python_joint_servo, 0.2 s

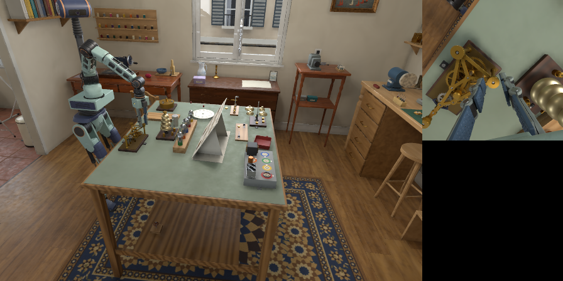R joints 54 44 41 96 -34 54 -149, 504 -226 116, 0 0 -100, 53 85 0, 32. Torso joints 421. Base. Camera 1183 -1716 890, -12 86 -50, 99 15 2
arm.servo_j([0.947, 0.760, 0.712, 1.668, -0.590, 0.938, -2.600])
arm.gripper.move(0.032)
torso.move(0.421)
base.move(0.000, 0.000, 0.000)

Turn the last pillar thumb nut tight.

arm.servo_j([0.958, 0.768, 0.730, 1.667, -0.606, 0.945, -2.682])
arm.gripper.move(0.012)
